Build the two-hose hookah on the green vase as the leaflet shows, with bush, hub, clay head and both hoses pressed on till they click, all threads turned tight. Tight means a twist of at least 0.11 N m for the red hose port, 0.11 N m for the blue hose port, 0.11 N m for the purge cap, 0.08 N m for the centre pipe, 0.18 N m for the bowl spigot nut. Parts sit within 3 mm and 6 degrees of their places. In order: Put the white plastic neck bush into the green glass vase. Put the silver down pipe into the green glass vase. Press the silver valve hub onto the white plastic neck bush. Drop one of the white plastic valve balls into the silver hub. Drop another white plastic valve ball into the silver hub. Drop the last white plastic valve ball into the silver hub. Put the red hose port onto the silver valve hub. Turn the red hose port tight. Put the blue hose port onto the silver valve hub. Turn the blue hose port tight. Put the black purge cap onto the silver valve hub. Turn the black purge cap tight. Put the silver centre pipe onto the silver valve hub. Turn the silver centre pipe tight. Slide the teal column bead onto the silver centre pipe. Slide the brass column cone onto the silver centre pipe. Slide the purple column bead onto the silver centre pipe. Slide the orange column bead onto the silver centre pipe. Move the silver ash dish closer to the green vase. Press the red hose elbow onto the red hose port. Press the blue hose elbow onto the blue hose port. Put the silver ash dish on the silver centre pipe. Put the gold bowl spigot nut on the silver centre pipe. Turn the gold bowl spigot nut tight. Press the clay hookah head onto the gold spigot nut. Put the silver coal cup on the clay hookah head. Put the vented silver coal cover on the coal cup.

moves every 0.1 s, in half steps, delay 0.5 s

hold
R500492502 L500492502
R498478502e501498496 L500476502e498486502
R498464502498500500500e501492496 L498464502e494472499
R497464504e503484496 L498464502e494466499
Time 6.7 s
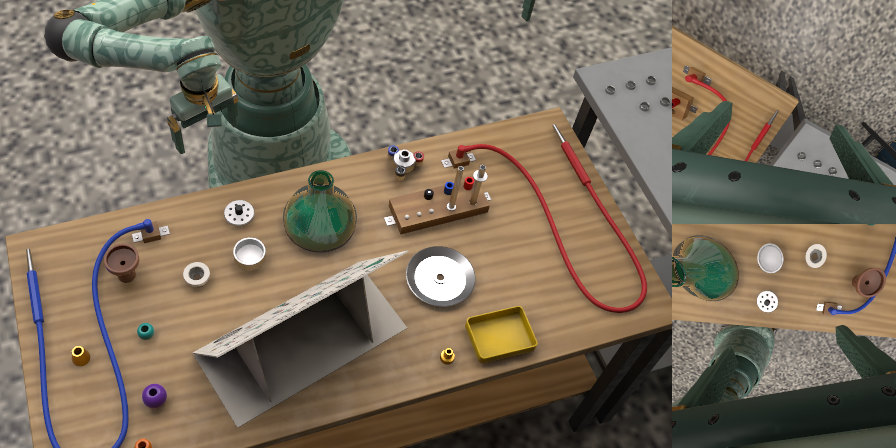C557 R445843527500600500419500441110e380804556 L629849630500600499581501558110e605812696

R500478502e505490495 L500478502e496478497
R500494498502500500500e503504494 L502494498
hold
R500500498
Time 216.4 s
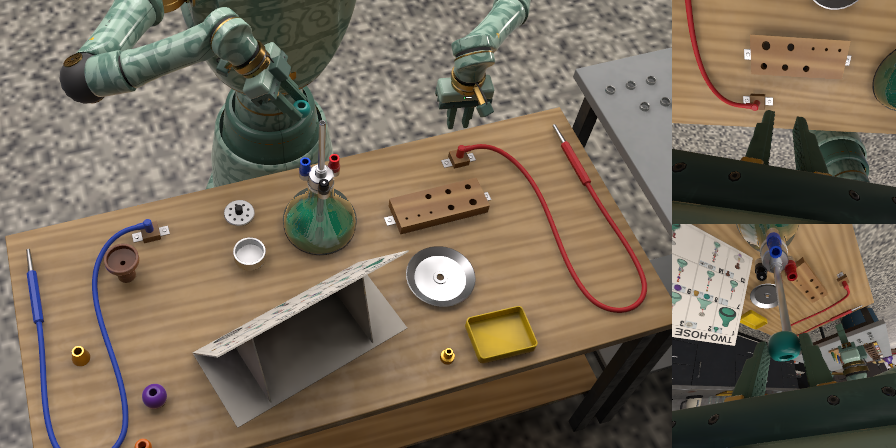C557 R493826532561579490516500599034e393808532 L575867557499600499401499487022e606827621

R500510500
R500510500
R500508502
R498508502
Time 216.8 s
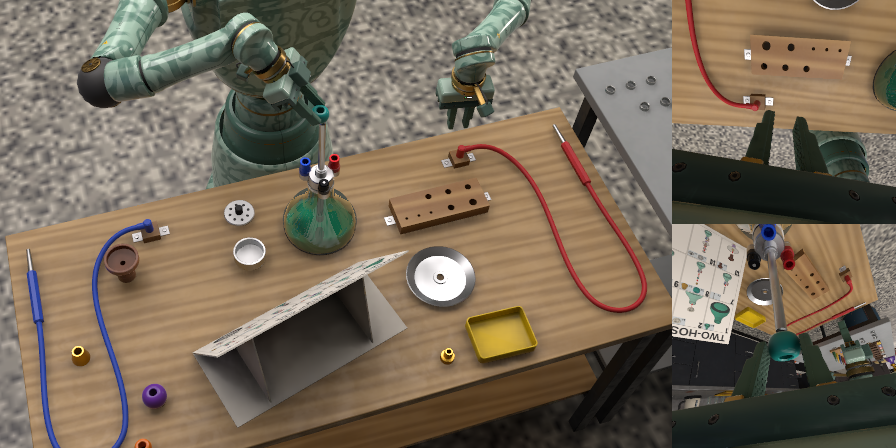C557 R502829531561579489517500599034e400809530 L575867556499600499401499487022e606827621

R498508502
R500510500
R500506500
hold
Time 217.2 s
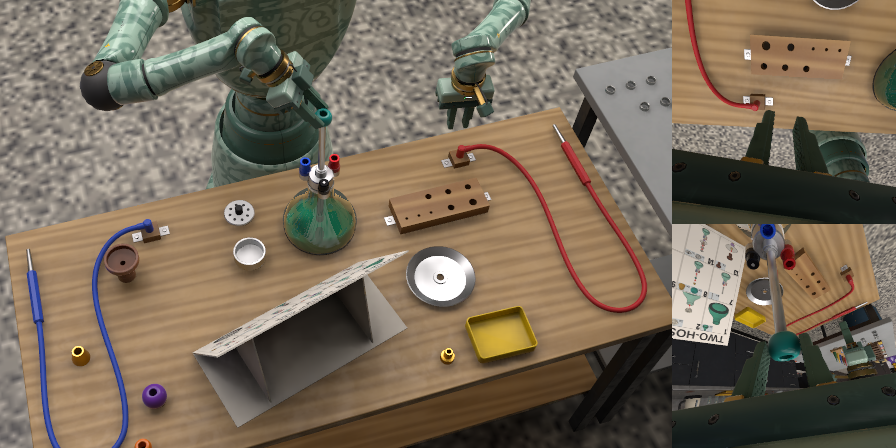C557 R502831531561578489517500599034e400811530 L575867556499600499401499487022e606827621

hold
hold
R500512502
R500528502
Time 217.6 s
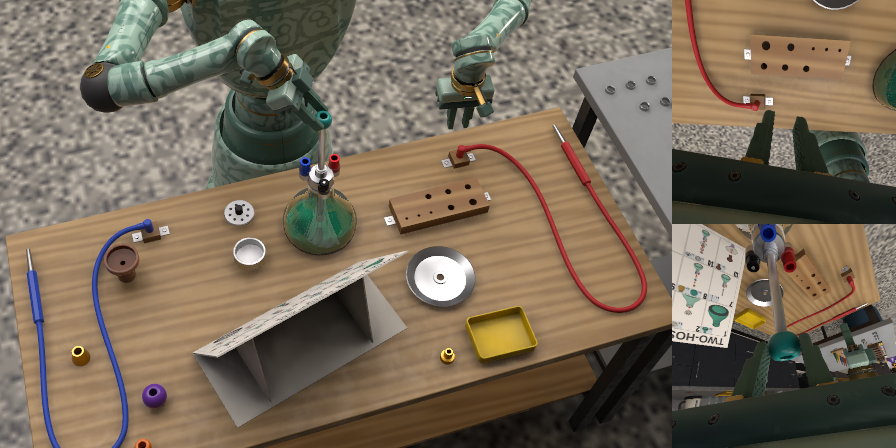C557 R502833531561578489517500599034e400812530 L575867556499600500401499487022e606827621

R498548502
R500564502
R500570502
R500572502
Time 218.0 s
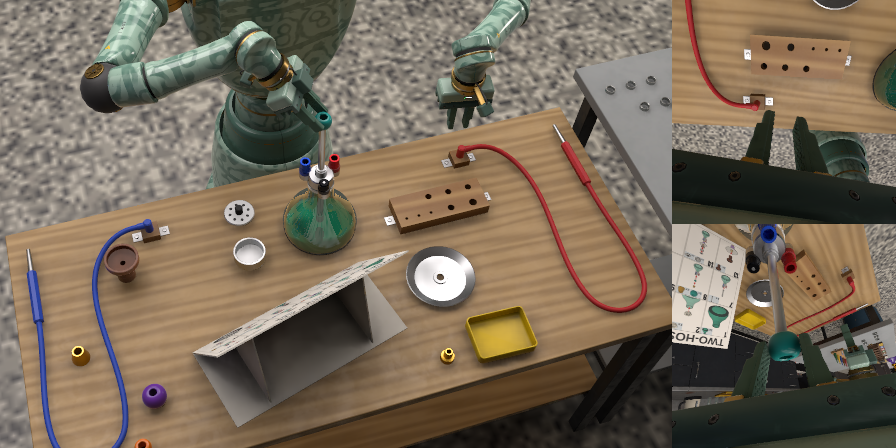C557 R502834531561578489517500599034e400813530 L575867556499600499401499487022e606827621

R500570502
R500568500
R498558502
R498544502
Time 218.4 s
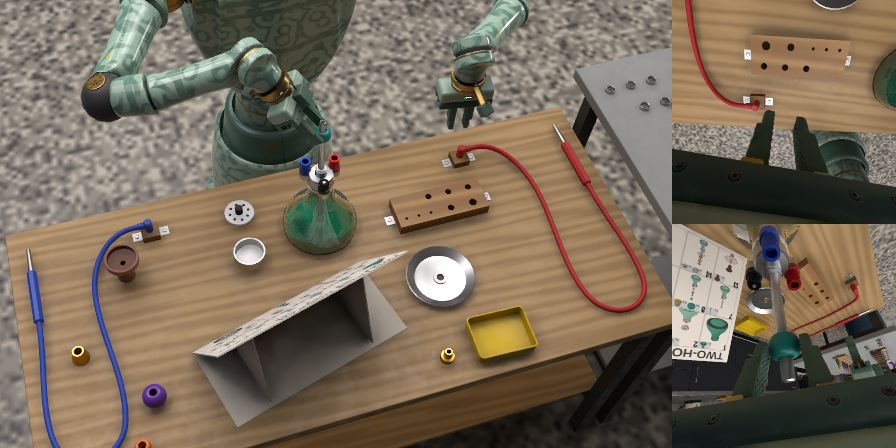C557 R502847531561578489517500598034e398821531 L575867556499600499401499487022e606827621

R500532502
R500526502
R500516500
R498508502
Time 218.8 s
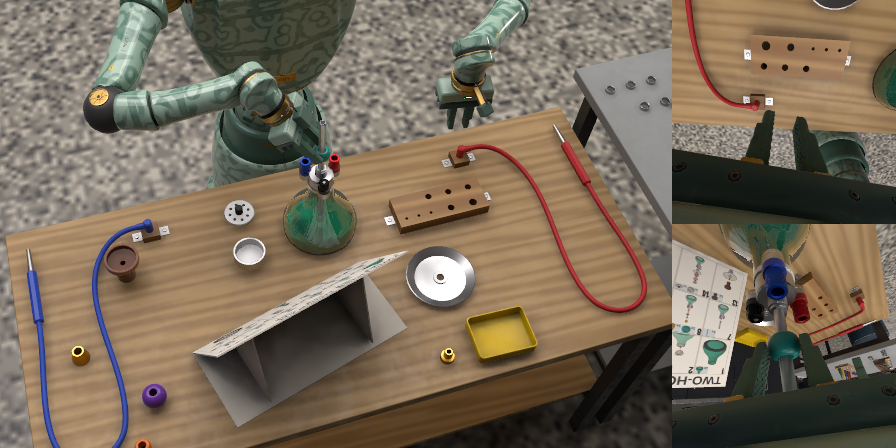C557 R502862531561578489517500599034e397831532 L575867556499600499401499487022e606827621

R498506502
hold
hold
R500506500500498504510
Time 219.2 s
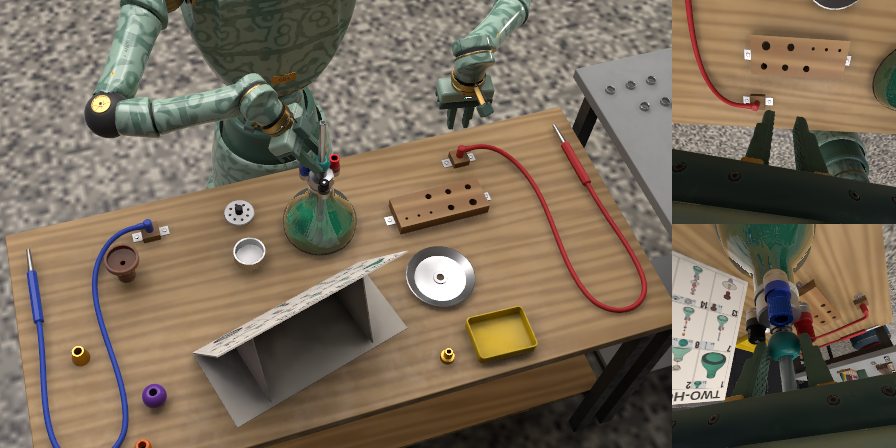C557 R502867531562578489517500599034e397835533 L575867556499600499401499487022e606827621

hold
R500502500
hold
R496494502
R490488503
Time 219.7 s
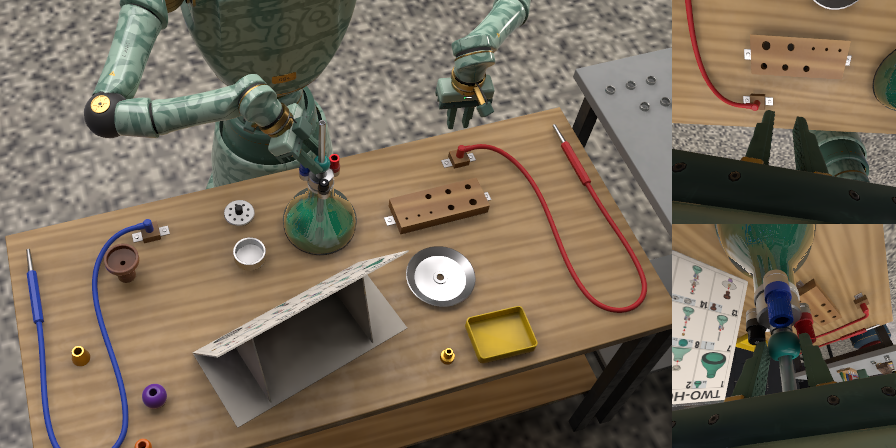C557 R502867531562578489517500599044e397835533 L575867557499600499401499487022e606827621

R482478504
R472464505
R460460499
R442464487
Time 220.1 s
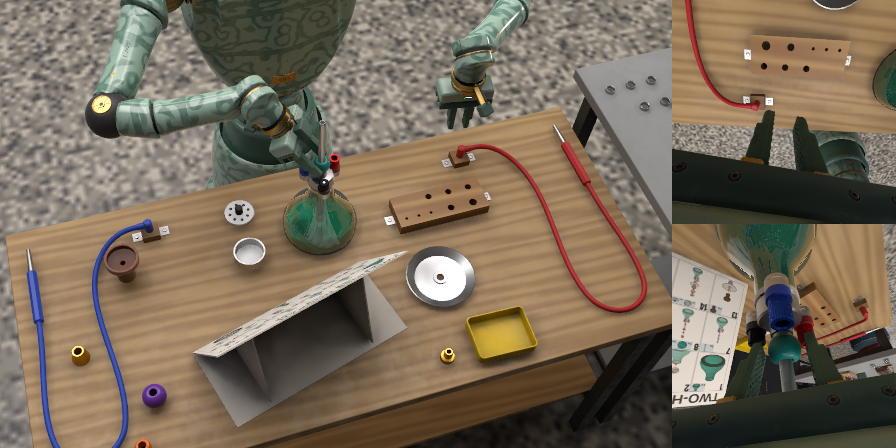C557 R502868531561579490516500599044e397835533 L575867557499600499401499487022e606827621

R435476478
R438488473
R451496474
R468500482
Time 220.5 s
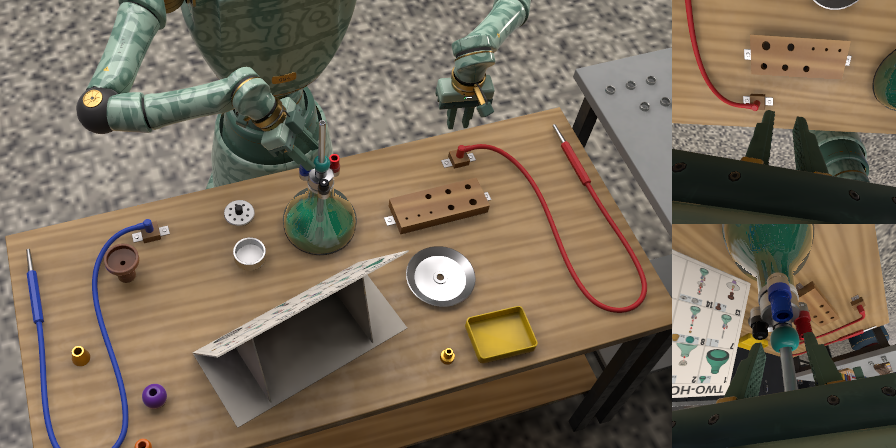C557 R496861531561579489517501599044e391830534 L575867557499600499401499487022e606827621

R483502490
R494500497
hold
hold
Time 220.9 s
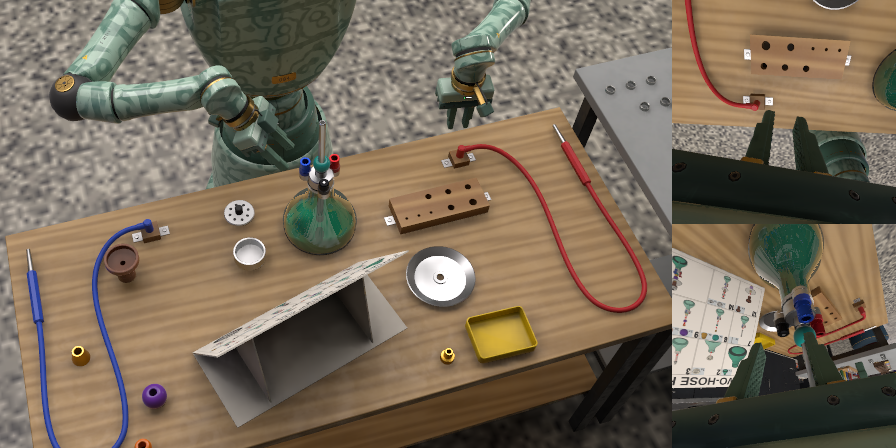C557 R483858526561578489516500599044e378828539 L575867556499600499401499487022e606827621

hold
B501499500
B503497500
B507495499
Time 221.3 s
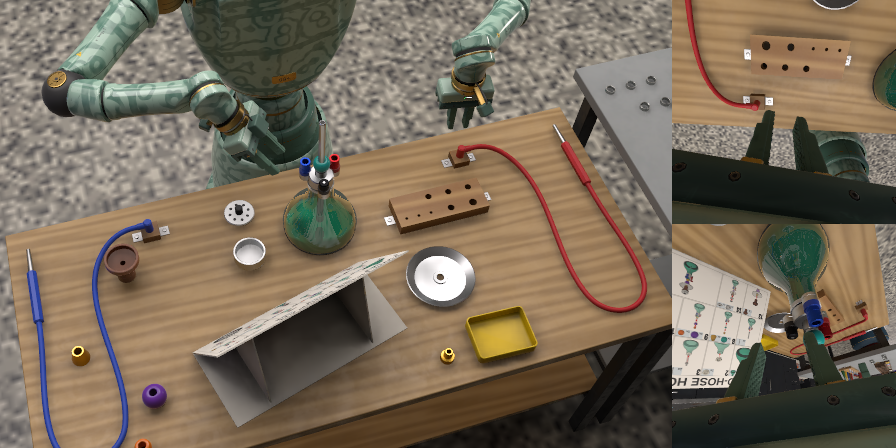C557 R481858524561579489516500599044e376827540 L575867556499600499401499487022e606827621

B510492499
B513489500
B517486500
B519484499
B521482499
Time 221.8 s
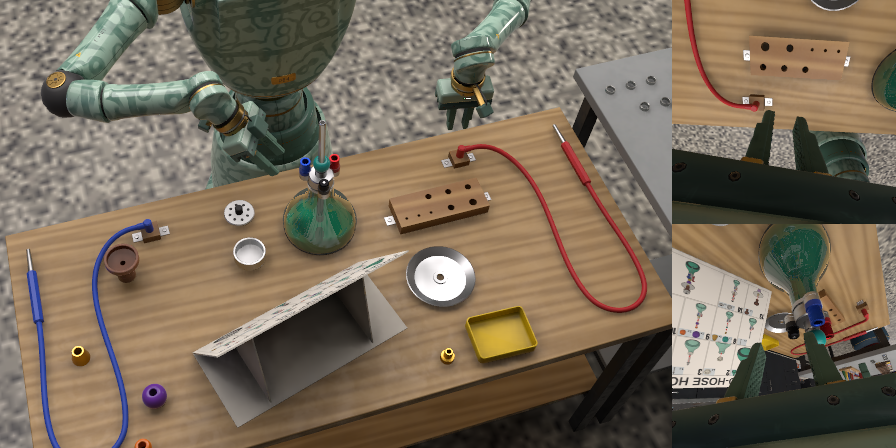C557 R480858522561579489517501599044e376827539 L574867555499600499401499487022e605827619

B522481499
B524480499
B525480498
B525479498
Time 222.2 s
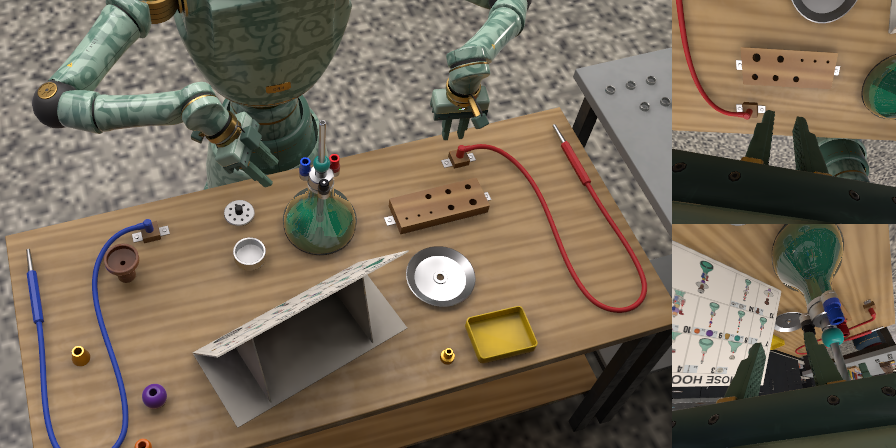C557 R476858514561579489517501599044e372827530 L570867546499600499401499487022e601827610

B524480499
B524480499
B522481499
B520483499
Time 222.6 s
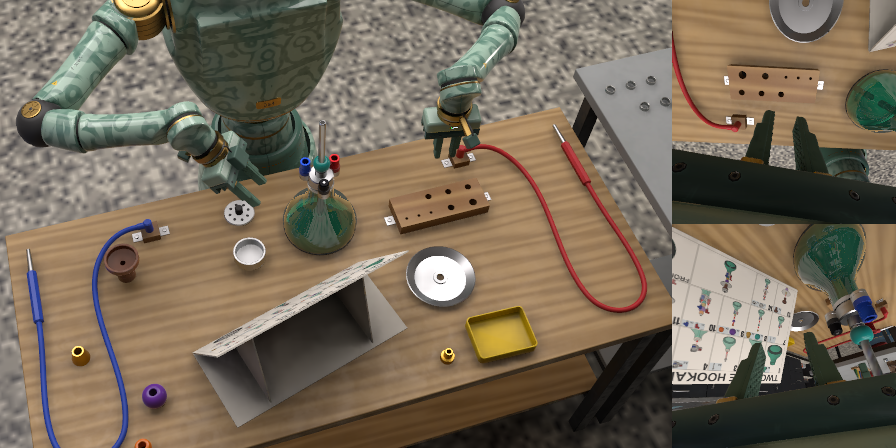C557 R470858501561579489517501599044e366827518 L565867533499600499401499487022e596827597

B518485499
B515487499
B512490500
B509493500
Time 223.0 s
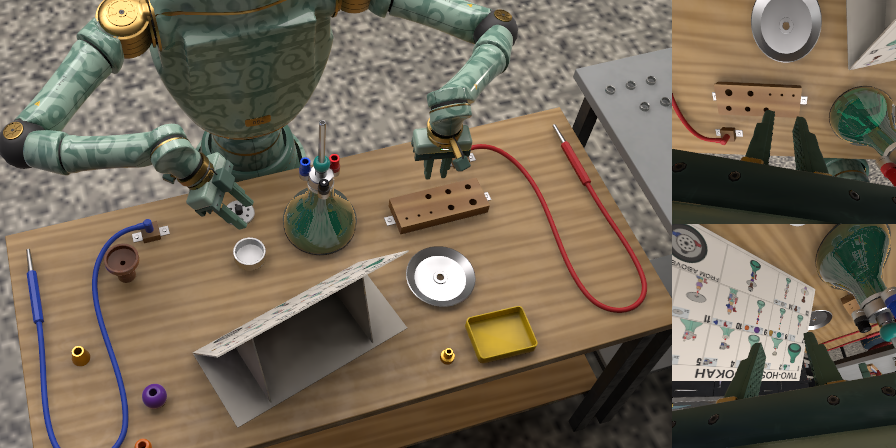C557 R465858488561579489517500598044e361827506 L559867520499600500401499488022e591827584

B505496500
hold
hold
hold
